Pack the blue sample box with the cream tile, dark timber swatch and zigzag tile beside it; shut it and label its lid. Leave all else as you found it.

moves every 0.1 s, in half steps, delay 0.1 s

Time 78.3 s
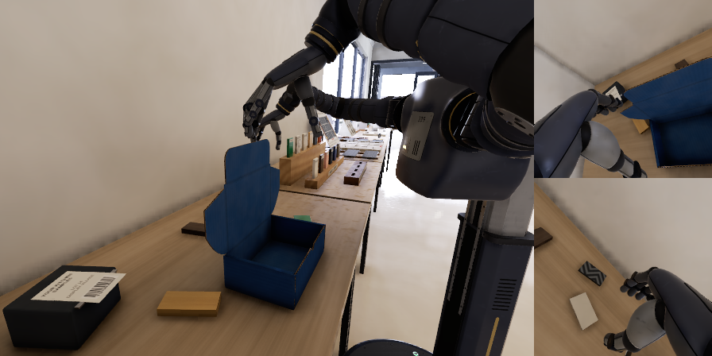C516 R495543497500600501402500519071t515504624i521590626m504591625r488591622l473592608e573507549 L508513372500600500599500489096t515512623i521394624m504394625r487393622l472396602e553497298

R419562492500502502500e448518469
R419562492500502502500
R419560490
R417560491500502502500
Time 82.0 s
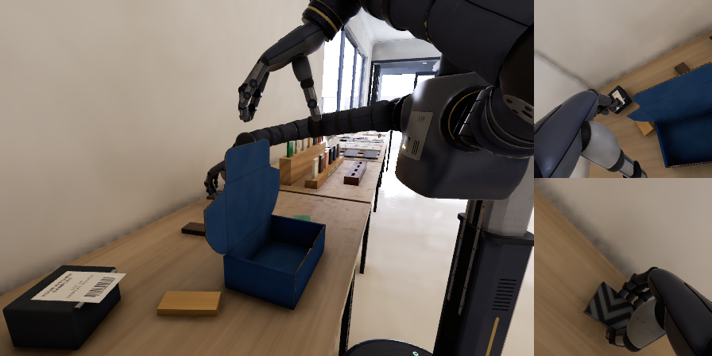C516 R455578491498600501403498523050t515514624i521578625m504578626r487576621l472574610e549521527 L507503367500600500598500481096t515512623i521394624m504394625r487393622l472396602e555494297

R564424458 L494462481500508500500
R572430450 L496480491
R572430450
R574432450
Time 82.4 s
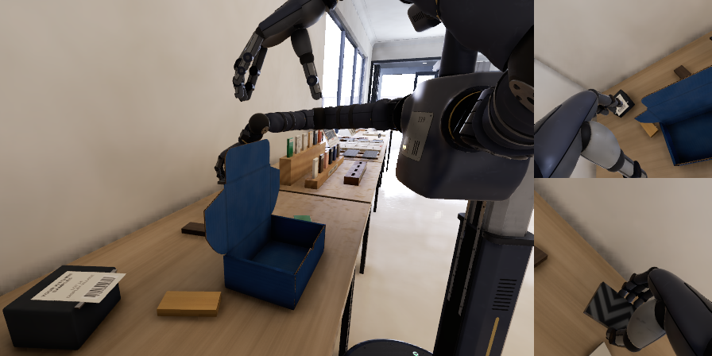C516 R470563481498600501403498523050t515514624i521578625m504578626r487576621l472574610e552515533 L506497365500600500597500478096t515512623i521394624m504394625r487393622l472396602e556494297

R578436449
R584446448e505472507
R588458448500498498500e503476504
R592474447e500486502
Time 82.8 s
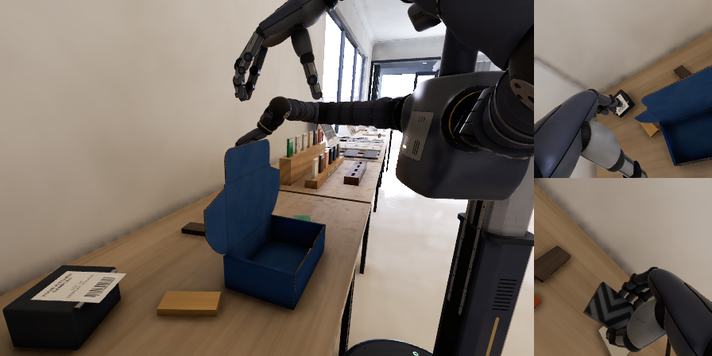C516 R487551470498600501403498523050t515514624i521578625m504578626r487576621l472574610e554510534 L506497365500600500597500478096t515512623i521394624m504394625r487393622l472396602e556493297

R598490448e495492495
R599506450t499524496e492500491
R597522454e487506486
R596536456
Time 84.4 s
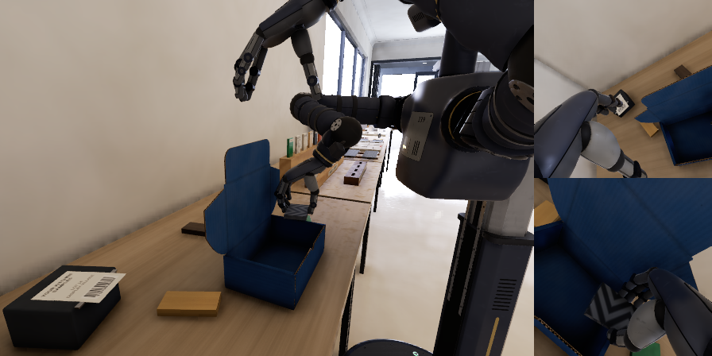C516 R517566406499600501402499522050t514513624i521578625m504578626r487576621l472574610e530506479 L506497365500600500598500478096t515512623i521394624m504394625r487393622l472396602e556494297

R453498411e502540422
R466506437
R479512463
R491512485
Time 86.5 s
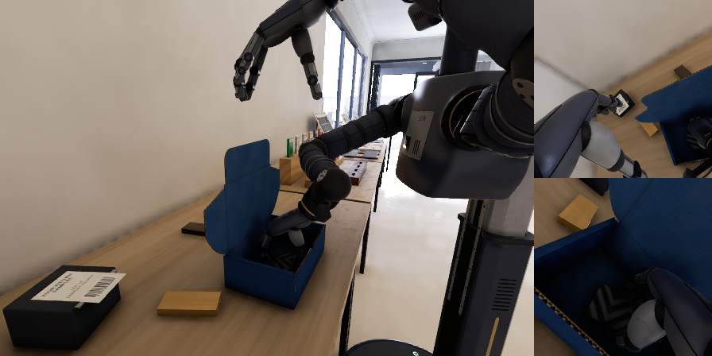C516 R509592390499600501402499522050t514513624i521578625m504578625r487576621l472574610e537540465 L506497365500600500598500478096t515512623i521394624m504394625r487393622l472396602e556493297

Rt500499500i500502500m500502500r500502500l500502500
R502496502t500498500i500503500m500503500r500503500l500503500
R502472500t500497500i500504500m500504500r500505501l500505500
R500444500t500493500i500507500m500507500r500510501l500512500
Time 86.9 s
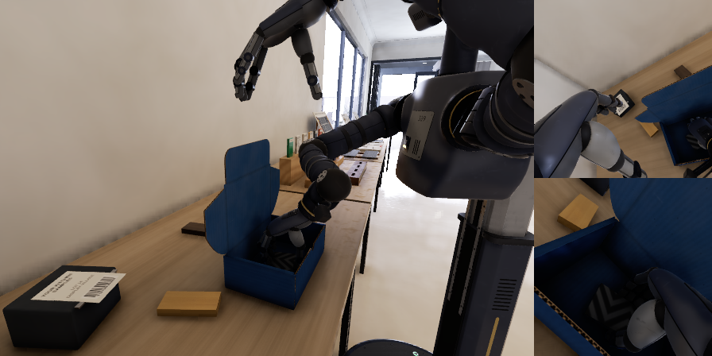C516 R510591390499600501402499522055t514511624i521581626m504581626r487578621l472576610e537539466 L506497365500600500598500478096t515512623i521394624m504394625r487393622l472396602e556493297

R500418500t500492500i500509500m500509500r500513500l500516499
R503406506500498500500r500510500e480442504
R515414526502490502500t501497500e473414529
R528438552502482502500e476418559
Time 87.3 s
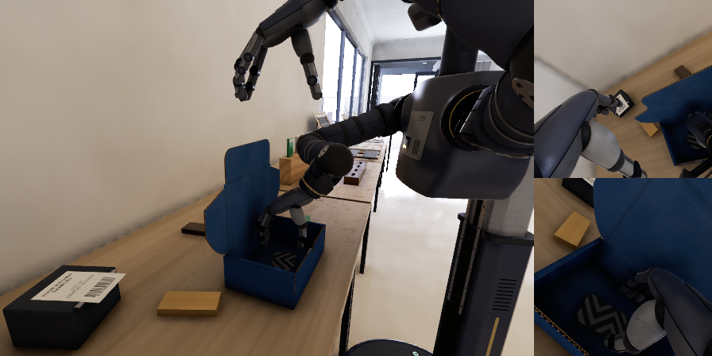C516 R510574391498600501402498520071t514503625i521590626m504590626r487590621l472592608e533527468 L506497365500600500598500478096t515512623i521394624m504394625r487393622l472396602e556493297

R542470576502476502500e489454585
R550496588504470501500e500484602
R553510594504468501500t500501500e511496604
R553514594506468501500e518498609
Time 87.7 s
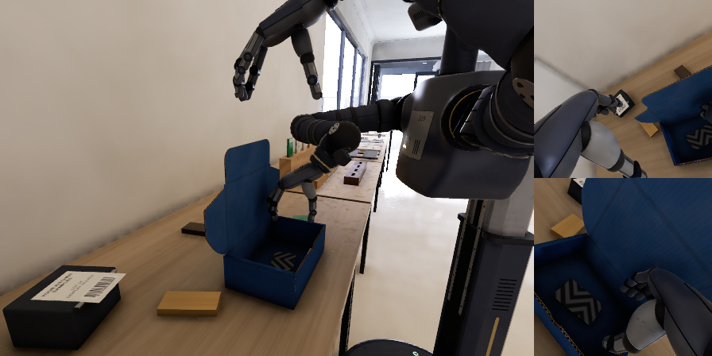C516 R519568407496600502400496501072t515503625i521590626m504590626r487591622l472592608e532521489 L506497365500600500598500478096t515512623i521394624m504394625r487393622l472396602e556493297

R553512592506468501500e526496609
R553510592504468501500e535488616
R548506595504468501500
R538502597504466501500e568490632
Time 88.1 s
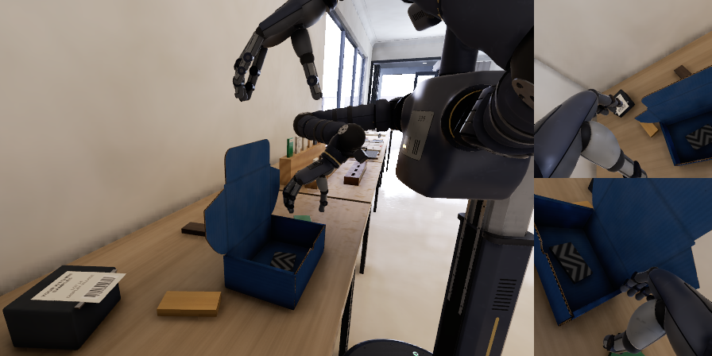C516 R530571427493600504403494477072t515503625i521590626m504590626r487591622l472592608e539519513 L506497365500600500598500478096t515512623i521394624m504394625r487393622l472396602e556493297

R513494597506464501500e589484634
R486486594506464501500e605466630
R459476587504466501500
R438472574504468501500
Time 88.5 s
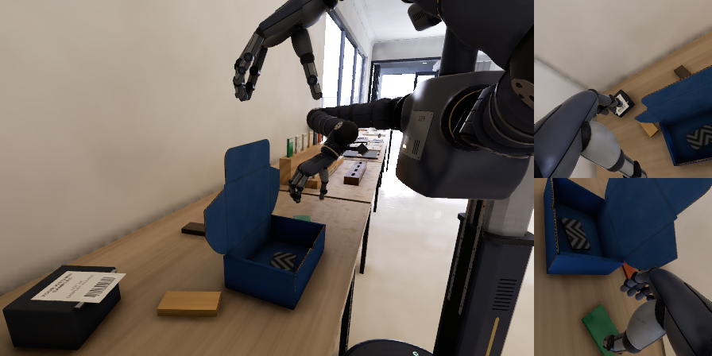C516 R531569448490599506412494453072t515503625i521590626m504590626r487591622l472592608e560513540 L506497365500600500598500478096t515512623i521394624m504394625r487393622l472396602e556494297

R417478549505468503500
R402490522503466504500
R398502496503468504500e472484481 Le500500500
R396510478503472504500e451486464
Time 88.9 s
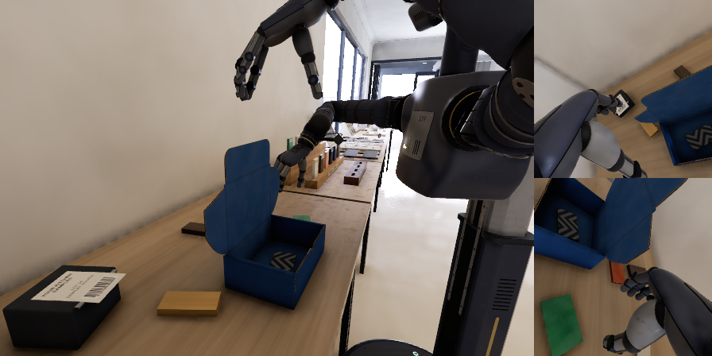C516 R513565457487599506426494433072t515503625i521590626m504590626r487591622l472592608e565508544 L506497365500600500598500478096t515512623i521394624m504394625r487393622l472396602e556493297

R399514469505474503500
R401518467504474501500
R403518467502474502500
R401516467503474504500
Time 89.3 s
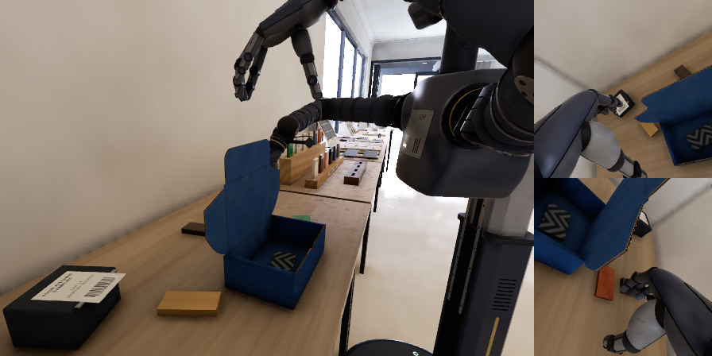C516 R491568450485599506441495419072t515503625i521590626m504590626r487591622l472592608e552507533 L506497365500600500598500478096t515512623i521394624m504394625r487393622l472396602e556493297

R400516465503474504500
R400518465505474503500
R403518467505474503500
R403518467505476503500
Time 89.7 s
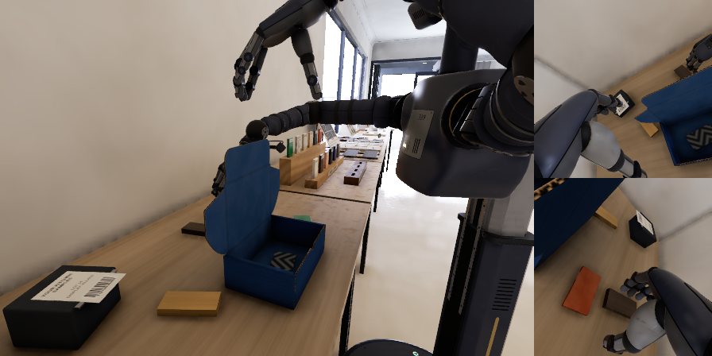C516 R469571443482598505457497410072t515503625i521590626m504590626r487591622l472592608e540513516 L506497365500600500598500478096t515512623i521394624m504394625r487393622l472396602e556493297

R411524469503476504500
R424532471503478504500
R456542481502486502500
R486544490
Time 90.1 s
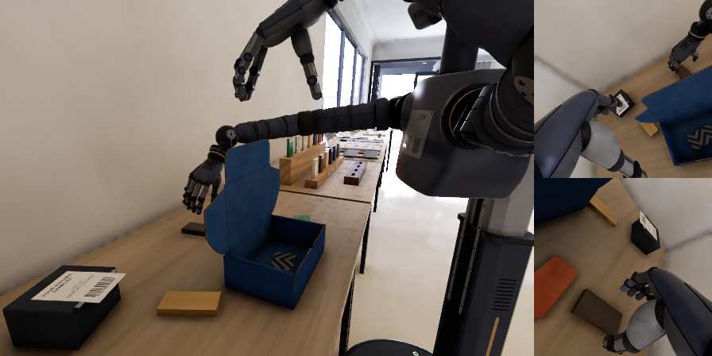C516 R451577437479598503472497404072t515503625i521590626m504590626r487591622l472592608e533522495 L506497365500600500598500478096t515512623i521394624m504394625r487393622l472396602e556493297

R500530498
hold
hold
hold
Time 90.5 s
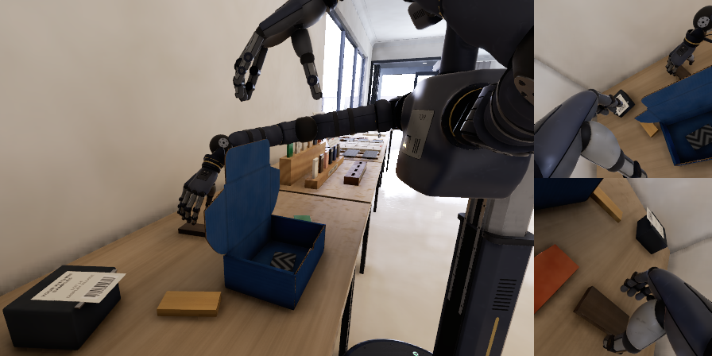C516 R450582437479598504473498404072t515503625i521590626m504590626r487591622l472592608e533524494 L506497365500600500598500478096t515512623i521394624m504394625r487393622l472396602e556493297

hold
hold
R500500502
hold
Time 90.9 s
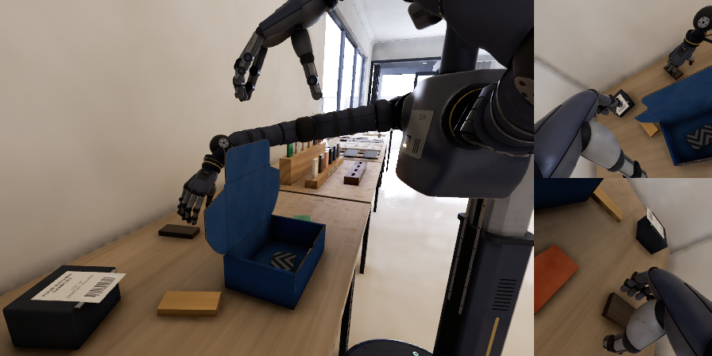C516 R450582437479598504473498404072t515503625i521590626m504590626r487591622l472592608e533524494 L506497365500600500598500478096t515512623i521394624m504394625r487393622l472396602e556493297

hold
R493496497501500506500
R483492495502498512500
R470486491504496520500
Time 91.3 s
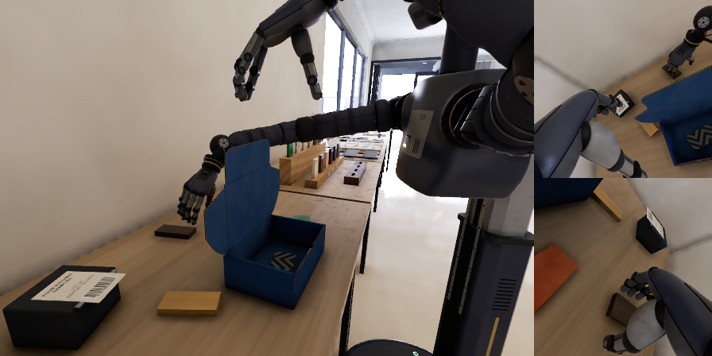C516 R449581437477597504473498404072t515503625i521590626m504590626r487591622l472592608e533524494 L506497365500600500598500478096t515512623i521394624m504394625r487393622l472396602e556493297

R461482489505494526500
R457478485505492530500e495492483
R455478488505494530500
R457492489505494528500
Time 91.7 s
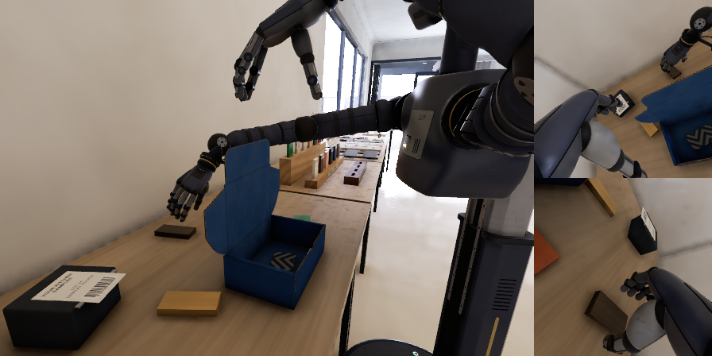C516 R440577434459591506478497402072t515503625i521590626m504590626r487591622l472592608e532523489 L506498365500600500598500478096t515512623i521394624m504394625r487393622l472396602e556494297

R464508490504494524500
R477524494503496516500
R491532497
R498524500
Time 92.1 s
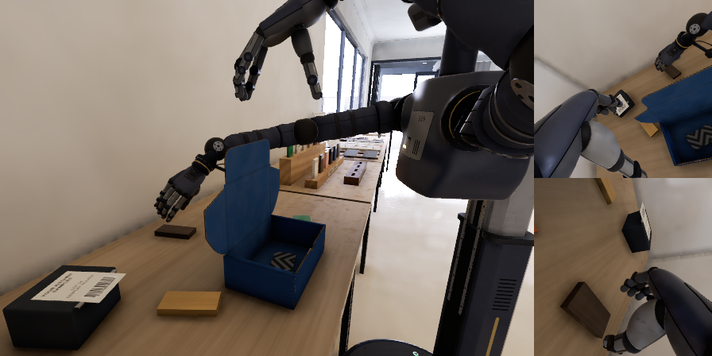C516 R433580433446584507482496402072t515503625i521590626m504590626r487591622l472592608e532527484 L506497365500600500598500478096t515512623i521394624m504394625r487393622l472396602e556493297

hold
R500500500
hold
hold
R500518500
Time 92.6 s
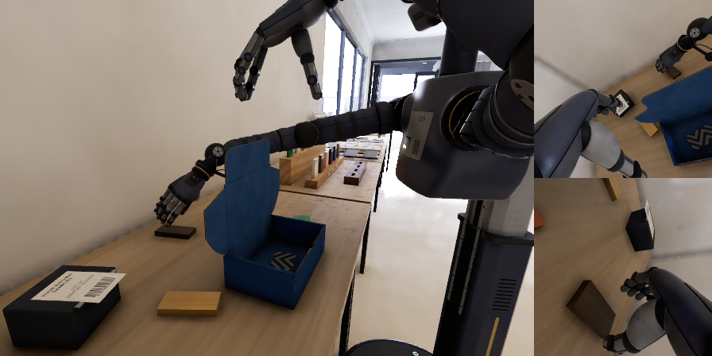C516 R433582433446584507482496402072t515503625i521590626m504590626r487591622l472592608e532528483 L506497365500600500598500478096t515512623i521394624m504394625r487393622l472396602e556493297

R498542500
R496552499
R494548499500498502500
R498534500
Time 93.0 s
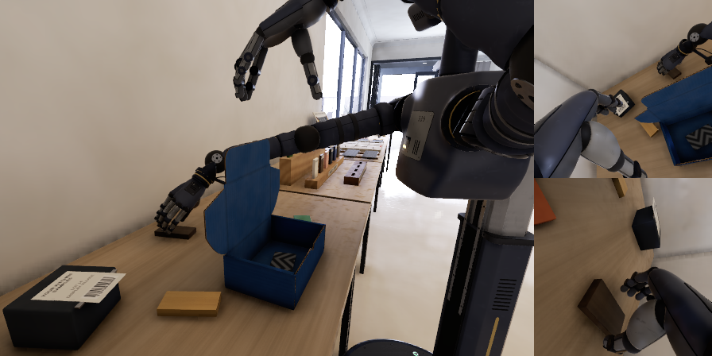C516 R432590433446584506482496402072t515503625i521590626m504590626r487591622l472592608e533532474 L506497365500600500598500478096t515512623i521394624m504394625r487393622l472396602e556493297

hold
R500502502500500500500
hold
hold
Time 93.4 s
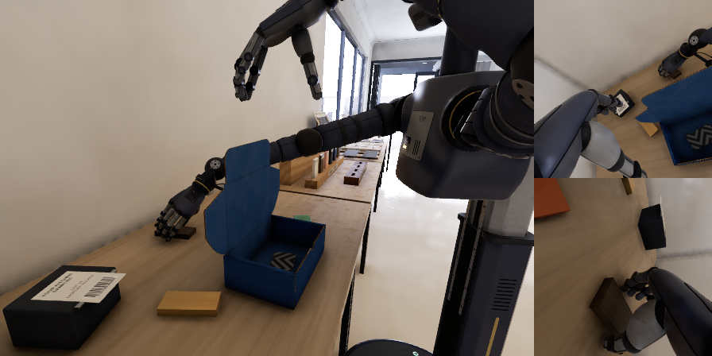C516 R432593433445584506483496402072t514503624i521590626m504590626r487591622l472592608e534532471 L506497365500600500598500478096t515512623i521394624m504394625r487393622l472396602e556493297

Rt501501500m500498500r500498500l500497501
Rt501509500i500492500m500490500r500490500l500487501
Rt501511500i500490500m500488500r500488500l500485501
Rt500511500i500490500m500488500r500488500l500488500
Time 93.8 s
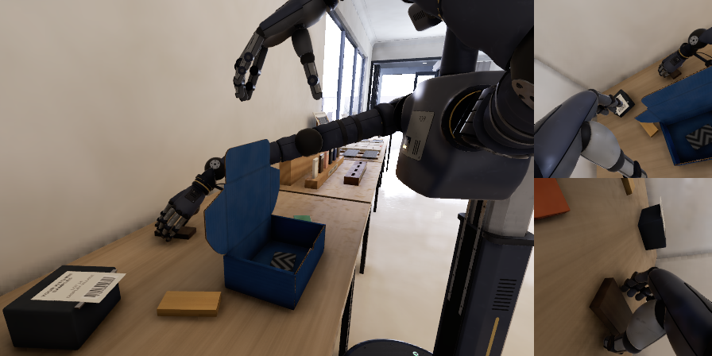C516 R432593433445584506483496402064t515507624i520588626m504585626r487585622l472584610e534532471 L506497365500600500598500478096t515512623i521394624m504394625r487393622l472396602e556493297

Rt500511500i501490500m500487500r500488500
Rt500510500i501489500m500494500r500495500l500495500
Rt500498500i501488500m500500499r500495500
Rt501504499i500500499m500496498r500499500l500498500
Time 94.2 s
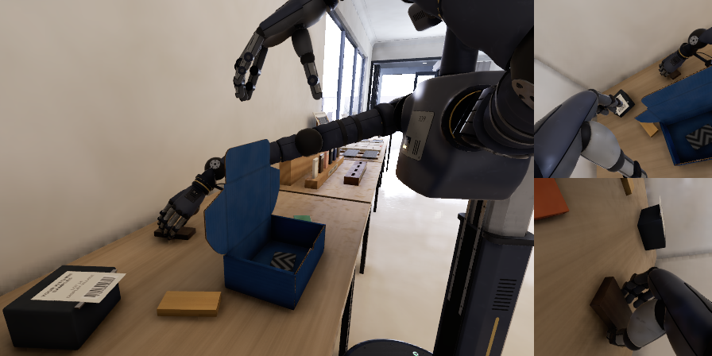C516 R432593432445583506483495402047t515515625i521577626m504576627r487573622l472574609e534532471 L506497365500600500598500478096t515512623i521394624m504394625r487393622l472396602e556493297

Rt501513498i500498499m500493498
Rt502524495i500495498m500492498
R500502502t501523496i500492499m500492498
R502488502t501523495i500489498m501488497r500497500l500498500
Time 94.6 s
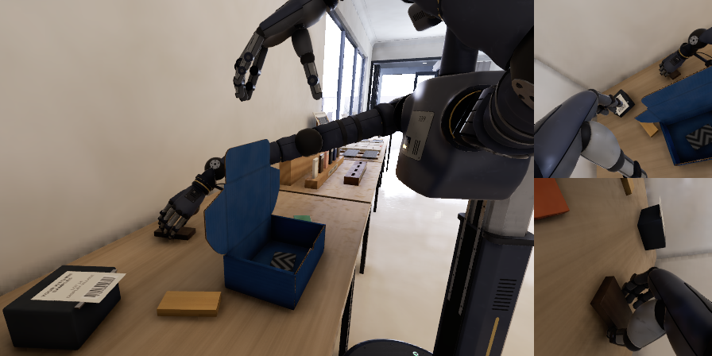C516 R432593433445583506483496402045t515517624i520577625m504576625r487572622l472573609e534532472 L506497365500600500598500478096t515512623i521394624m504394625r487393622l472396602e556493297

R509468503
R517452505m501487497
R531438513500504500500e500460602
R542430519500508500500e505440607
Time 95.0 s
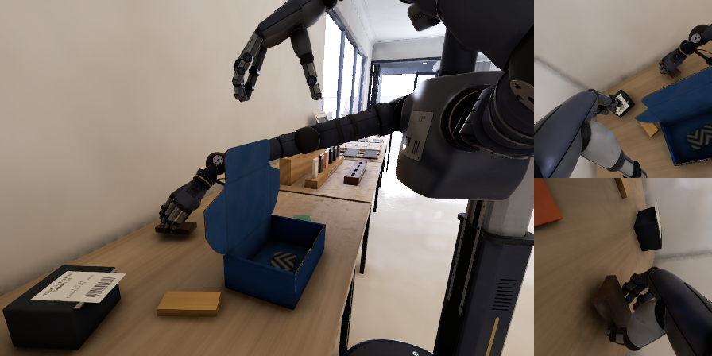C516 R434586433445583506483496402044t516517624i521577625m504576626r488569622l472571609e533529489 L506497365500600500598500478096t515512623i521394624m504394625r487393622l472396602e556494297

R556442531500514500500e513428607
R571458542498522498500e523428606
R580470549498526498500e532450598
R582474548498528498500e540478588
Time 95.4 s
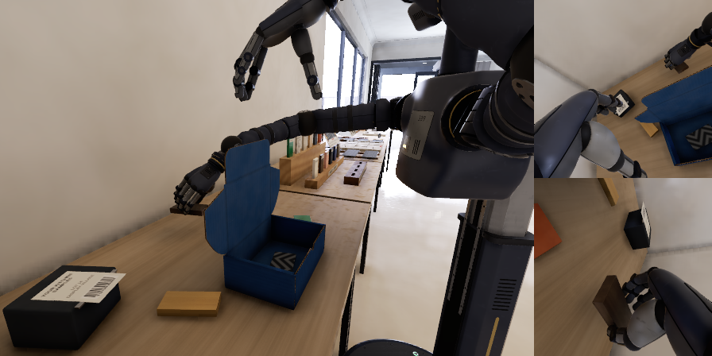C516 R447575441446583513470496405044t516517624i521577625m504576626r488569622l472571609e538515511 L506498364500600500598500478096t515512623i521394624m504394625r487393622l472396602e556494297

R582476548498530498500
R586480548500532498500
R589482543500532500500
R591484541500532500500
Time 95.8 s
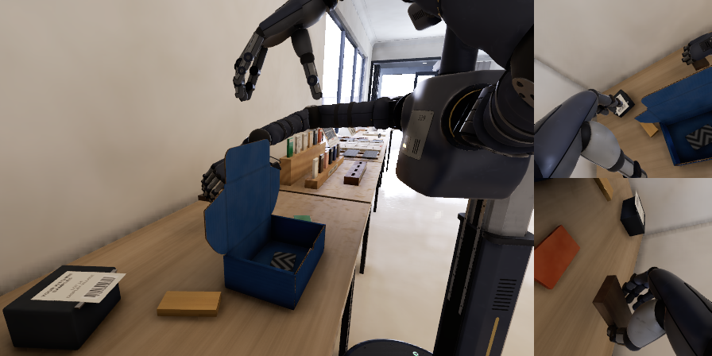C516 R465570452450583524450496413044t516517624i521577625m504576626r488569622l472571609e548515527 L506497365500600500598500478096t515512623i521394624m504394625r487393622l472396602e556493297

R591486541500534498500
R593488540500534498500e535502538
R594490536502534500500t499522495e530502531
R593488532502534500500e525504524
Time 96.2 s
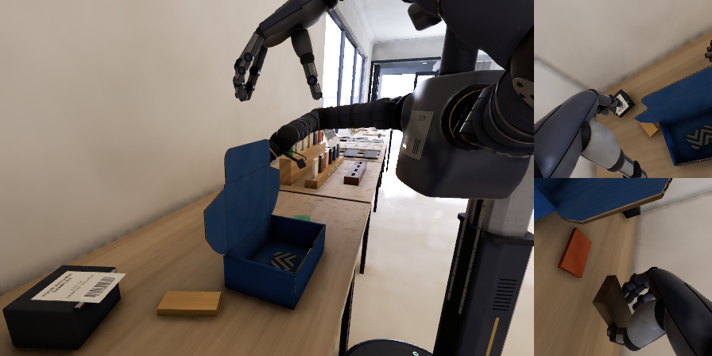C516 R485568461457584534431495427044t516517624i521577625m504576626r488569622l472571609e556516536 L506497365500600500598500478096t515512623i521394624m504394625r487393622l472396602e556493297

R595488530502536498500e517504517
R597490529502536498500e509502506
R594490526502536498500
R592488524502534498500e497502496
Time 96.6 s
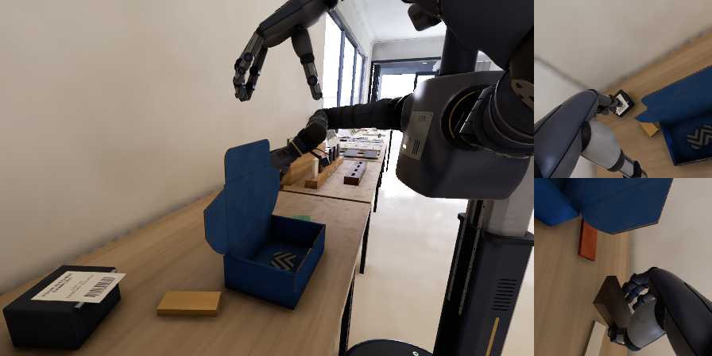C516 R506565468467584544415495447044t515517624i521577625m504576626r488569622l472571609e559517539 L506497365500600500598500478096t515512623i521394624m504394625r487393622l472396602e556493297

R577490519502528498500e490494492
R555494514502522500500e488496490
R532496508502514498500
R513498502502506498500
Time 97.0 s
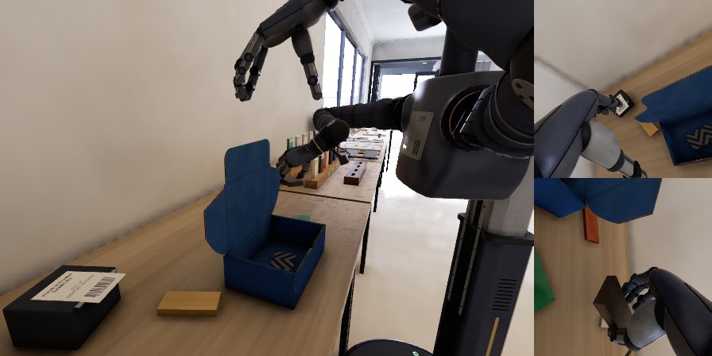C516 R521563472476584549407494463044t515517624i521577625m504576626r488569622l472571609e558517538 L506497365500600500598500478096t515512623i521394624m504394625r487393622l472396602e556493297

hold
hold
hold
B500500496
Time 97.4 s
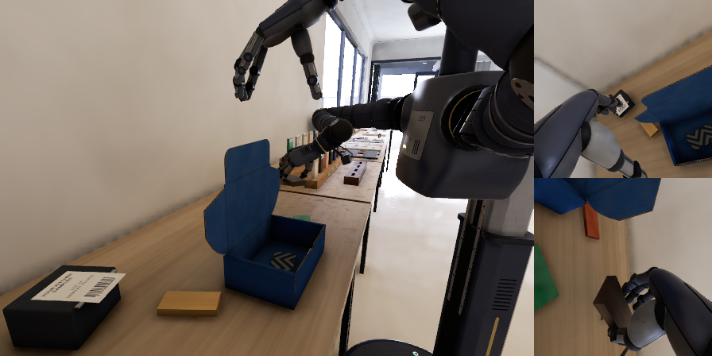C516 R522563472477584550407495465044t515517624i521577625m504576626r488569622l472571609e558517538 L506497365500600500598500478096t515512623i521394624m504394625r487393622l472396602e556493297

B500500488
B500500477
R501500504 L499500504 B500500465
B500500455
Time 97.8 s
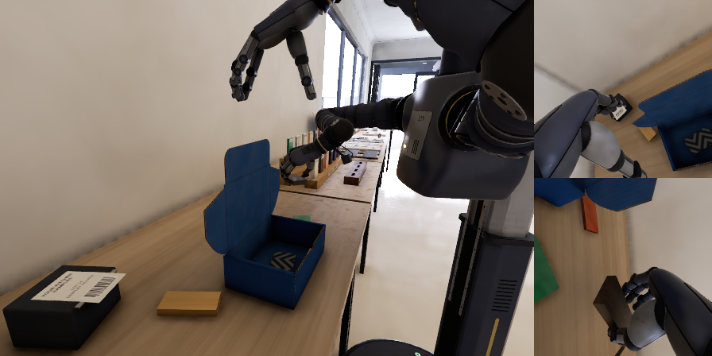C516 R526563478480584551405496470044t515517624i521577625m504576626r488569622l472571609e565517542 L503497372500600500596500472096t515512623i521394624m504394625r487393622l472396602e548493301

B500500446
B500500438
L502498502 B500500431
B500500426
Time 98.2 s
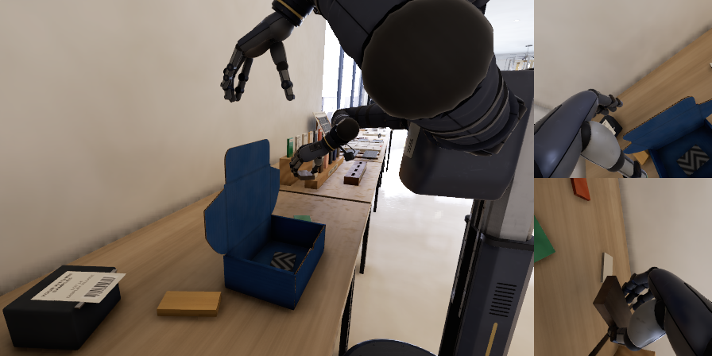C516 R538563495490584554401496488044t515517624i521577625m504576626r488569622l472571609e588517550 L496497395500600500589500455096t515512623i521394624m504394625r487393622l472396602e528493317

B500500423
R502500502t501522496 L500500502 B500500420
B500500420
B500500421
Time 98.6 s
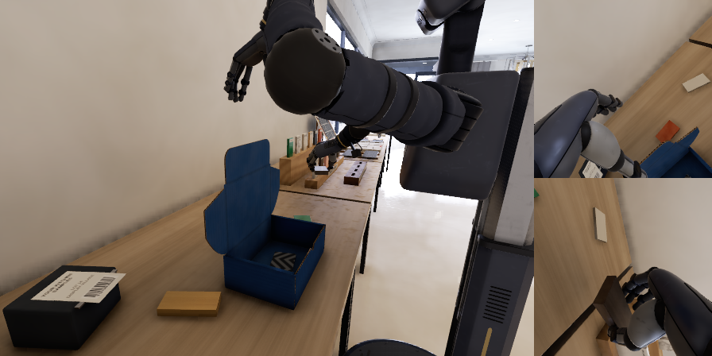C516 R558563513503584555401496511044t515517624i521577625m504576626r488569622l472571609e620517555 L494497426500600500576500436096t515512623i521394624m504394625r487393622l472396602e507493342

B500500423
B500500427
B500500433
B500500441
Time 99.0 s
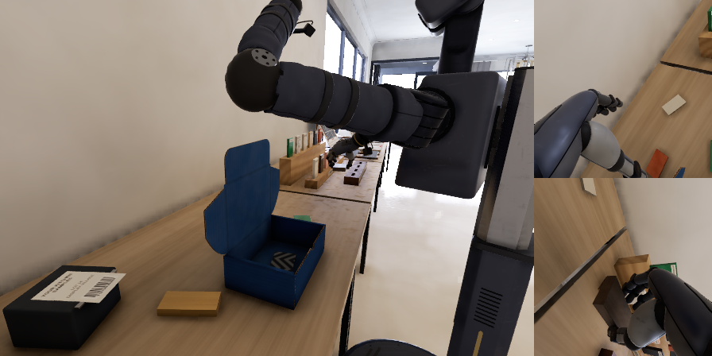C516 R580563525514584553406496533044t515517624i521577625m504576626r488569622l472571609e650517552 L499497454500600500561500420096t515512623i521394624m504394625r487393622l472396602e493493370

B500500449
R498498498 B500500458
L499500496 B500500468
B500500479
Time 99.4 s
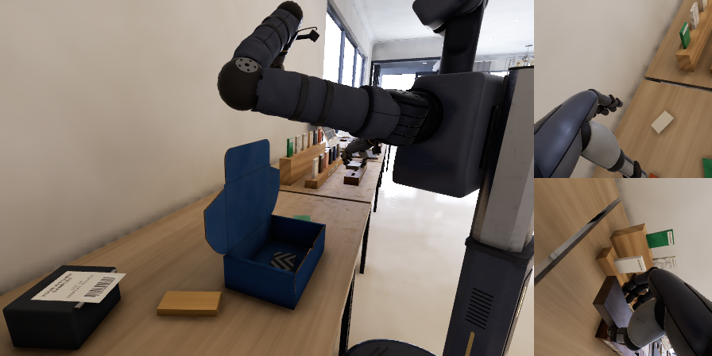C516 R595563530521584551411496545044t515517624i521577625m504576626r488569622l472571609e667517548 L505497469500600500550500413096t515512623i521394624m504394625r487393622l472396602e488493387

B500500491
R498500498 L497500496 B495500498
B484500501
B470500501
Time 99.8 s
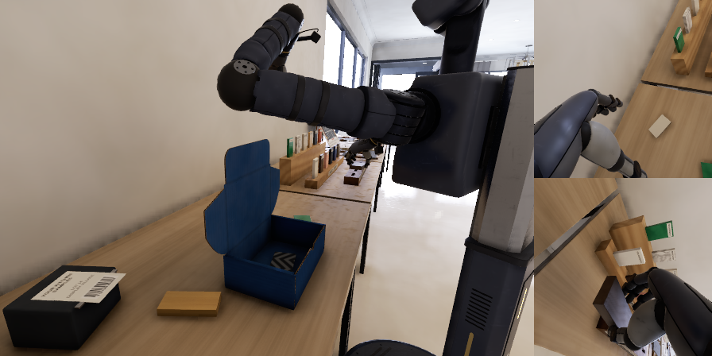C516 R597564529522584550411496546044t515517624i521577625m504576626r488569622l472571609e671517545 L506498470500600499548499412096t515512623i521394624m504394625r487393622l472396602e489493387

B458500501
B448500500
B441500500
B438500500
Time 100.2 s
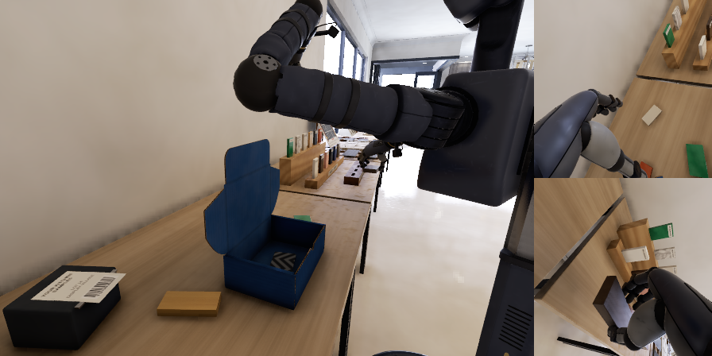C516 R610563511522584550411496546044t515517624i521577625m504576626r488569622l472571609e683517528 L519497452500600500548500412096t515512623i521394624m504394625r487393622l472396602e502493369

B438500501
Rt502522495i499490499 B440500501
B446500500
B456500500
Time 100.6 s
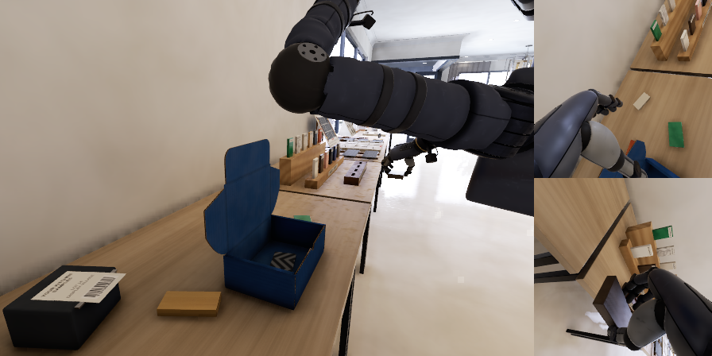C516 R625563490522584550411495546044t515517624i520577625m504576626r488569622l472571609e697517507 L534497430500600500548500413096t515512623i521394624m504394625r487393622l472396602e516493349

B468500500
B481500500
B493500502
B500500509
